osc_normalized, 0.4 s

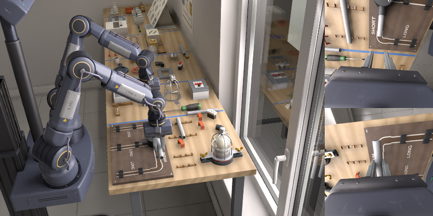R 463 -118 83, 1 0 -100, -100 0 -1, 19. L 455 176 130, 0 0 -100, -100 -1 0, 31. Base. Camera 355 -1351 1023, 9 85 -52, 99 -14 -6

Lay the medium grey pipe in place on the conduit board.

[-0.031, 0.036, -0.169, 0.000, 0.000, 0.000, 0.99, -0.003, 0.285, 0.005, 0.000, 0.000, 0.000, 0.43, 0.000, 0.000, 0.000]
